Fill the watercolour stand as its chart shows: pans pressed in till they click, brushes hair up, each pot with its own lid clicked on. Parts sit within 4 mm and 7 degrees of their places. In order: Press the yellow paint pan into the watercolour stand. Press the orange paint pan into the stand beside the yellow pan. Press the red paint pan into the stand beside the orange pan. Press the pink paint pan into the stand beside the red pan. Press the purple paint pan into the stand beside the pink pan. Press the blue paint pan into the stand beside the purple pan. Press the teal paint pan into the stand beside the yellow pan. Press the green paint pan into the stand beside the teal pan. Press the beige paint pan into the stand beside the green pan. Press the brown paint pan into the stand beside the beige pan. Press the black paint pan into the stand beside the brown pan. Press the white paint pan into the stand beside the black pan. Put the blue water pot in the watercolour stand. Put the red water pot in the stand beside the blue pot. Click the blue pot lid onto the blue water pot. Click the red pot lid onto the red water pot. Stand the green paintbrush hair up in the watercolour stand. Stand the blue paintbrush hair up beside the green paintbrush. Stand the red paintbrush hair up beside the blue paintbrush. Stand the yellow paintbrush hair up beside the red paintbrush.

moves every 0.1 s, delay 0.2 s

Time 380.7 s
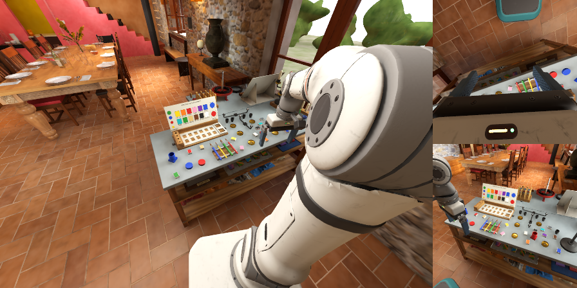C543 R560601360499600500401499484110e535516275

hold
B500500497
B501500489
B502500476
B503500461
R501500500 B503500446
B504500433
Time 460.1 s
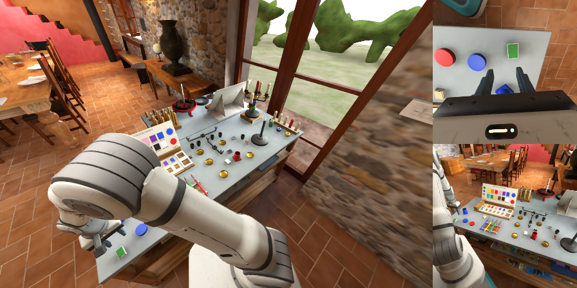C543 R402669287500600501431500428044e466543279

hold
hold
hold
R500506500
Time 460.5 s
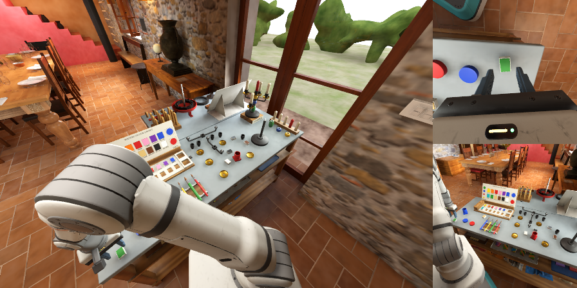C543 R403674281500600500432500427044e464544277

R500512500
R500519500
R500521500
R500519499
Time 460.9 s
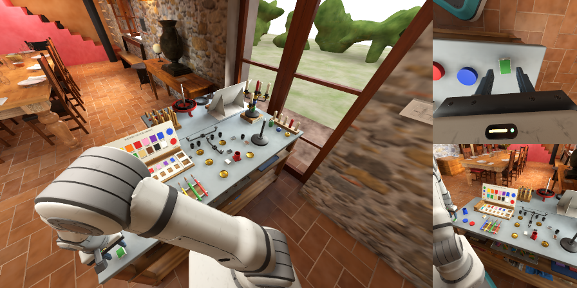C543 R403678281500600500432500427044e462547277

R500512499
R500505500
hold
R500500500
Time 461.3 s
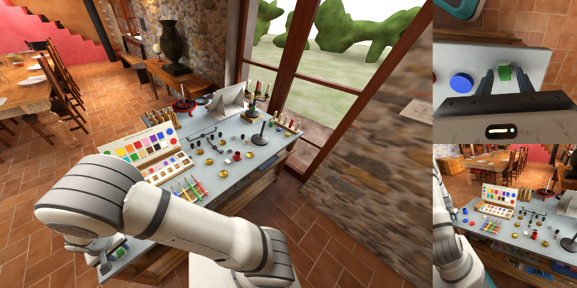C543 R403684281500600500432500427044e459550277

R500500500500501500460
R500500500500501500460
R500500500500500500460
hold
R500500500500500500465
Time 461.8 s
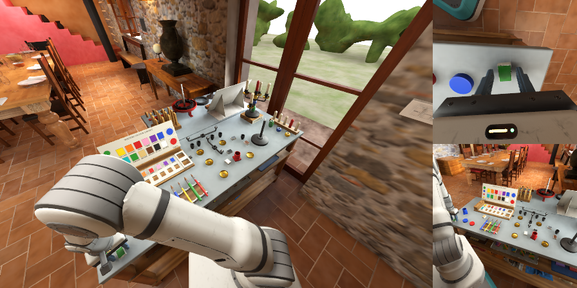C543 R403684281500600500431500427039e458550277

hold
hold
hold
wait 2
R500487501
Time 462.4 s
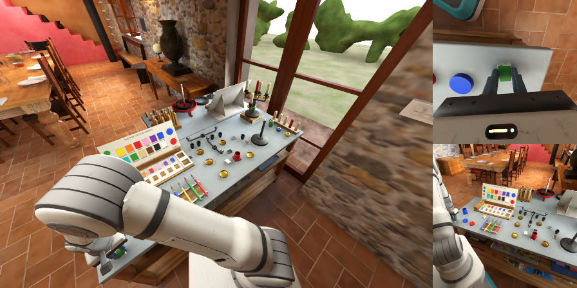C543 R403684281500600500431500427025e458550277

R500473503
R501461510500501500500
R501459520500502500500
R500464533500502500500
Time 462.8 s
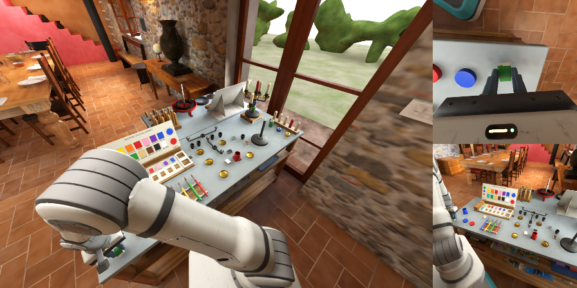C543 R403675283500600500431500428025e463545278

R500473544500502500500
R500484550500503499500
R500492552501503499500
R500498553501502500500
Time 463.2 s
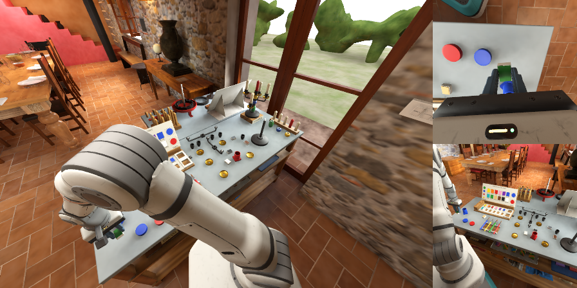C543 R403663299500600499429499430025e470540285

R500501553501502500500
R500502553500502500500
R500503553500503500500
R500503553
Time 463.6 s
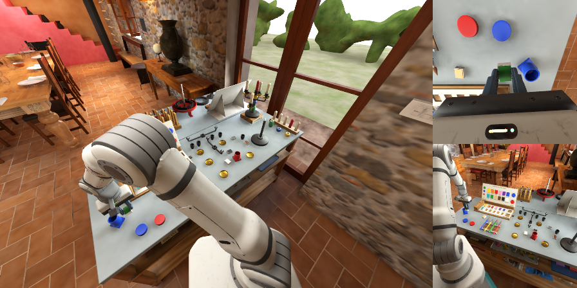C543 R402663321500600500427500432025e469544296

R500504553501502500500
R500505553501502500500
R500507553501503500500
R500512551
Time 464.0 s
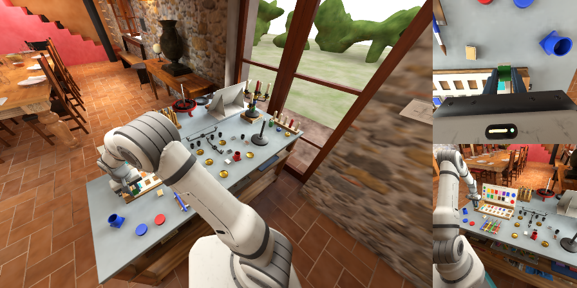C543 R402664343500600500424500434025e468550307

R500517546500502500500
R500519532500502500500
R500517517
R500510504
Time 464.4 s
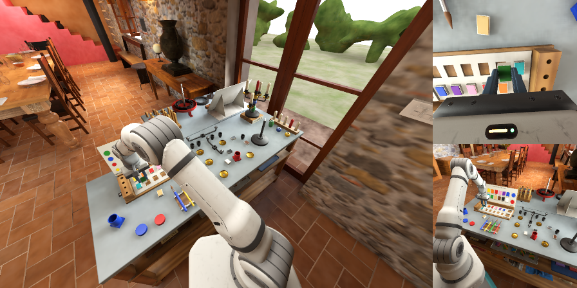C543 R402671361500600499422500437025e466560318

hold
R500500500
hold
R500501500
R500505500500501500500
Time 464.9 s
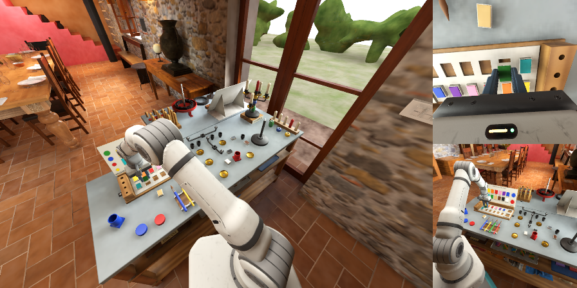C543 R402673362500600500422500437025e465562319

R500510500
R500513500
R500512500501500501500
R500512500
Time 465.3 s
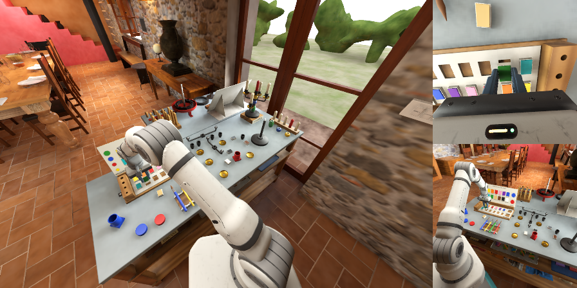C543 R402676362500600500422500438025e464563320

R500512499
R500514500
R500514500
R500514500
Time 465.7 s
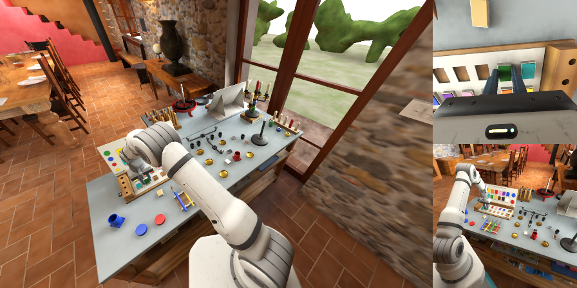C543 R402680363499600501422500438025e463565320

hold
R500508500
R500503500
R500500500
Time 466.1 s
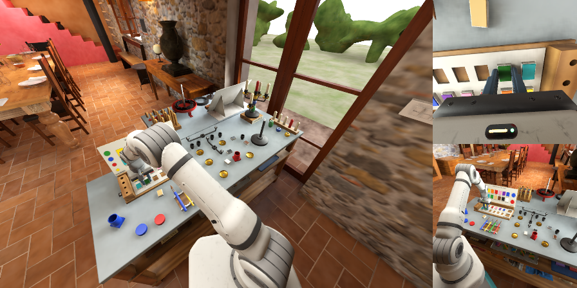C543 R401681363499600501422500438025e462565321

R500497500
hold
hold
R500497500499500499510
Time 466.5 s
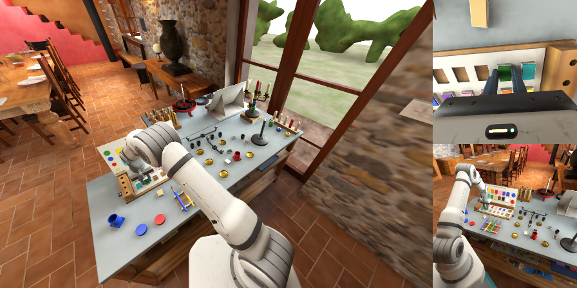C543 R402680362499600501422500438025e464564320

R500497500499500499508
hold
R501499500500500500500
hold
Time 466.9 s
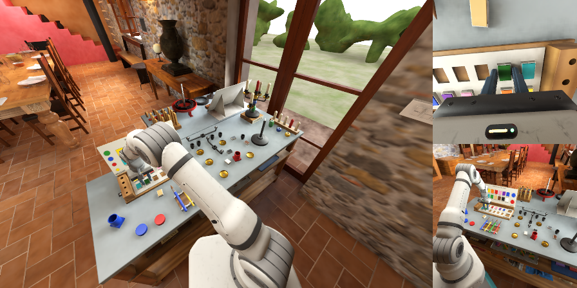C543 R402680363500600500422500438035e463565320

hold
hold
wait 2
R502487498500502500500
R506474495500504500500
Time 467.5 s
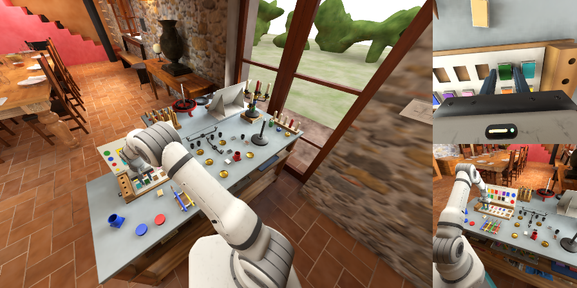C543 R402679363500600500422500438033e463565320

R519469486500505500500
R533476477500506500511
R543490470500508500500
R544503469500508500500
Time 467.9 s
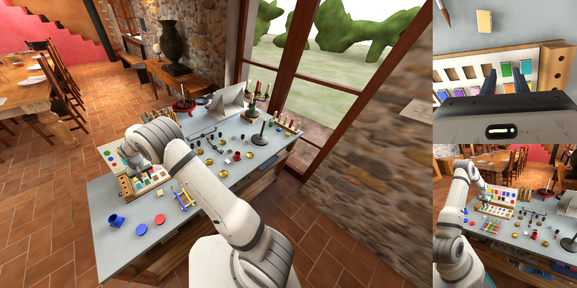C543 R405672360500600500419500441033e467557317

R533512476499506499500
R520513486499504499500
R508509494
hold
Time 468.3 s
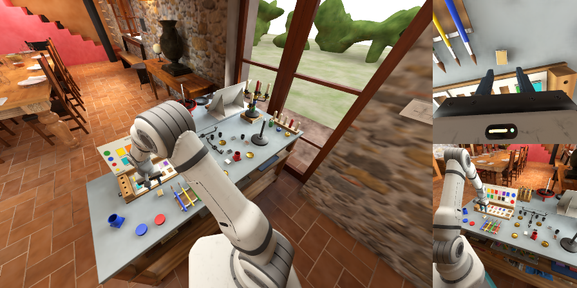C543 R422672348500600500413500451044e475546312

R500500500
hold
R500501500
R500506500
R500513500
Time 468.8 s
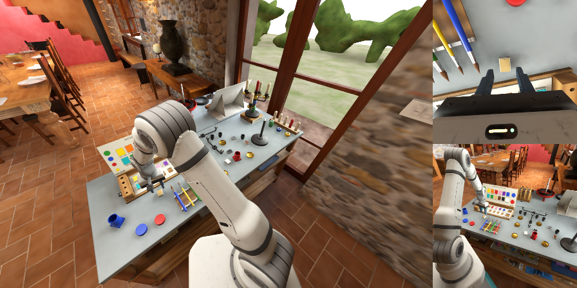C543 R424673348500600500413500451044e475546312

R500519500
R500522500
R500519500
R500513500
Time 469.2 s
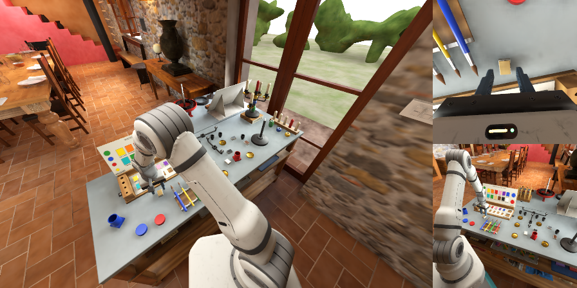C543 R424679348500600500413500452044e473550314

R500506500
hold
hold
R500499500500500500460
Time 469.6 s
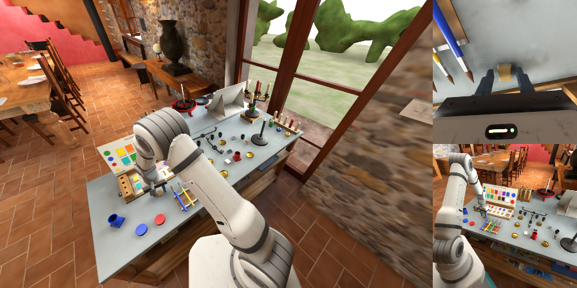C543 R424684348500600500413500452044e471552315

R500499500500500500460
R500499500500500500460
R500500500500500500466
hold
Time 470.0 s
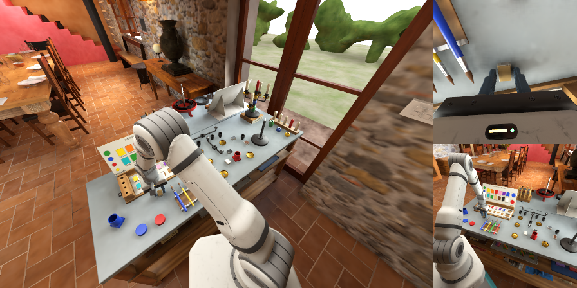C543 R424684348500600500413500451026e471552315

hold
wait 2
R500488501500499500500
R499475502500498500500
R497462506500496500500
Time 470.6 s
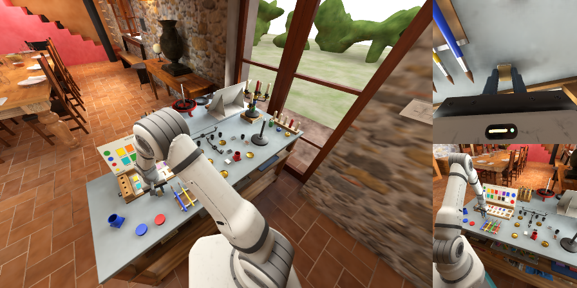C543 R424682348500600500413500451025e472551314

R493459513500495500500
R486470525500494500500
R480486535500494500500
R477503541500494500500
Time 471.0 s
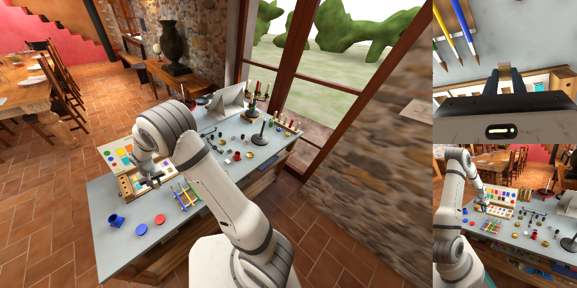C543 R420668353500600500416500445025e476546313

R477512540500494500500
R484516529501495500500
R490515517501497500500
R497508506
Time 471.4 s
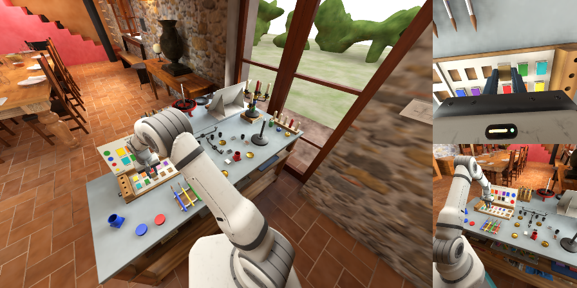C543 R412671368500600499421500439025e471557321

R499502502500499501500
R500500500
hold
R500501499
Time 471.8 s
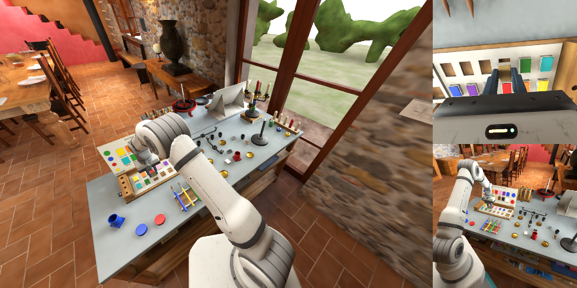C543 R411673370500600500422500437025e470559323

R500505499
R500510500500501500500
R500513500
R500512500
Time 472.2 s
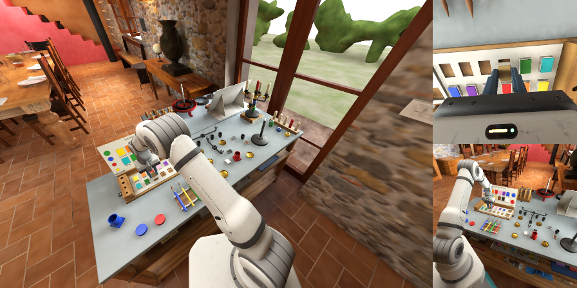C543 R411675370500600500422500438025e469560323

R501512500
R500512500
R500513500
R500515500
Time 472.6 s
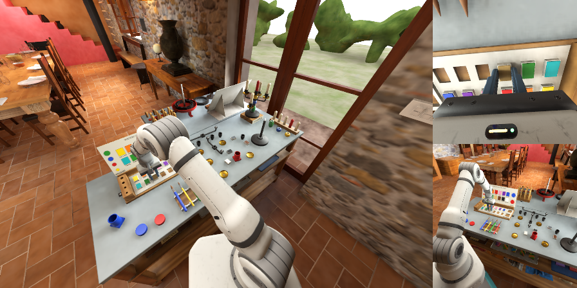C543 R411680370500600500422500438025e468563325

R500516500
R500514500
R501509500
R501504500
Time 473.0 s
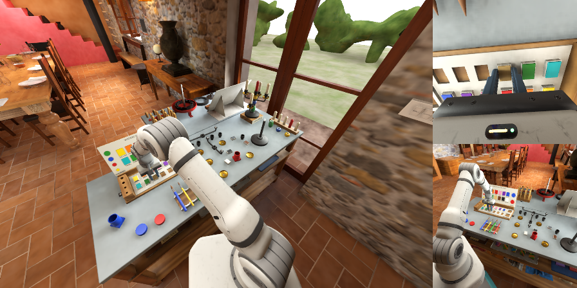C543 R410680370499600500422500438025e467564325

R501500500
R501498500
R501497500
hold
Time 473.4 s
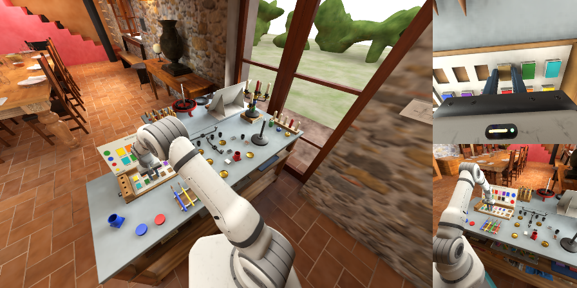C543 R411680370499600500422500438025e468563324

hold
R501497500500500499510
R501497500500500499508
hold
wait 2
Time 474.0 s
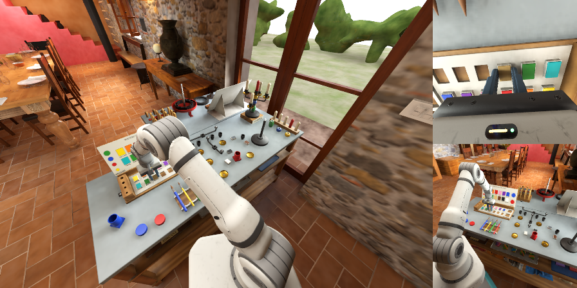C543 R411680370500600500422500438033e468563324

hold
hold
hold
R504488502
R510476505
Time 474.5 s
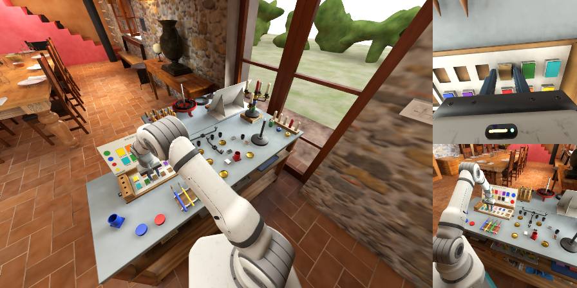C543 R411680370500600500422500438033e468563324

R524470513
R537475519500500500511
R545483525
R548491526
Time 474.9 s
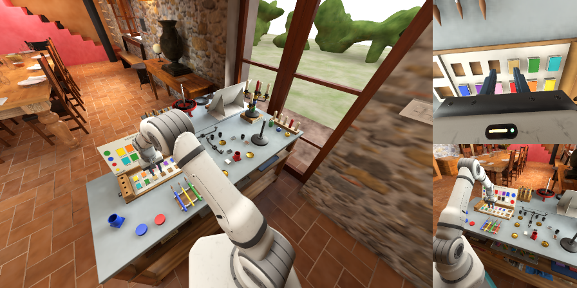C543 R420670375500600500422500438033e475555324

R550497526
R550500527
R550501527
R549501527
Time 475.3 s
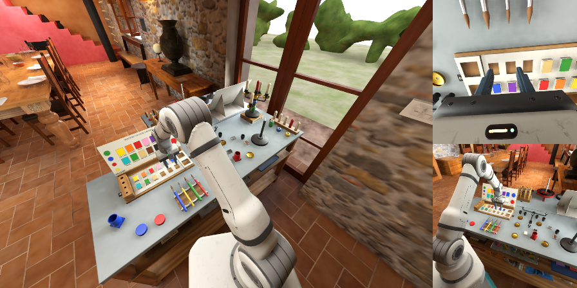C543 R439667386499600500422500438044e486550329

R549500526
R550501526
R550501527
R550501527
